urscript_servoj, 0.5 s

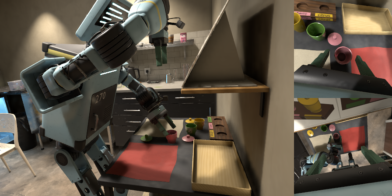R joints 127 19 -69 90 -71 115 -101, 426 -70 398, 0 0 -100, 0 -100 0, 110. L joints 63 18 -71 122 14 -97 64, 428 -1 64, 61 -18 -77, -27 -96 1, 82. Torso joints 466. Base. Camera 565 -802 438, -28 93 -24, 96 26 -9
servoj([2.2128, 0.3300, -1.2073, 1.5776, -1.2372, 2.0139, -1.7624]) # right
rq_move(0) # right
servoj([1.0912, 0.3087, -1.2462, 2.1349, 0.2398, -1.6944, 1.1194]) # left
rq_move(65) # left
set_torso([0.466])
set_base([0.000, 0.000, 0.0000])

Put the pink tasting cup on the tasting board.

servoj([1.0715, 0.3008, -1.2584, 2.0203, 0.2099, -1.5799, 1.0998]) # left
set_base([0.000, 0.000, -0.0002])
